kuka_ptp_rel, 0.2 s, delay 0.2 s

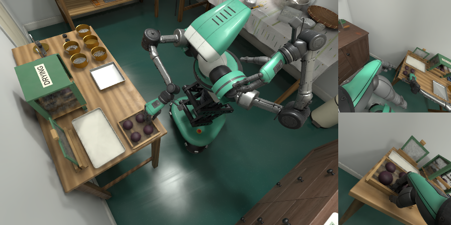R joints 124 6 -99 102 -129 79 -86, 540 144 19, 21 4 -98, 96 16 21, 4, tips 15 35 125, 24 54 126, 7 55 125, -10 40 65, -21 39 59. L joints 75 116 31 109 -48 110 -74, 244 286 432, 46 -63 -63, -66 -72 24, 96, tips 15 12 123, 21 -106 124, 4 -106 125, -13 -107 122, -28 -104 102. Torso joints 86. Base. Camera 699 576 891, -27 -43 -86, -91 41 8

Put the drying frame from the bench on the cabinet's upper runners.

R: PTP_REL {A1 1.01, A2 -0.56, A3 -2.71, A4 3.61, A5 -7.75, A6 2.41, A7 5.78}
R: GRIP(0.0)
R: SET_middle({middle_x -0.1, middle_y -1.1, middle_z -0.7})
R: SET_ring({ring_x 0.0, ring_y 0.0, ring_z -1.2})
R: SET_little({little_x 0.0, little_y 1.0, little_z -1.8})
